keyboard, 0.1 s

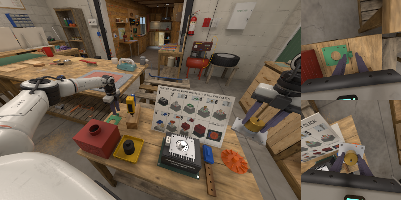R 431 338 267, 0 100 0, 68 0 -73, 49. L -258 536 550, 0 100 0, 29 0 96, 36. Base. Camera 577, 0 61 79, 100 0 0

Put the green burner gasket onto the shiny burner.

R> x10 L> f7
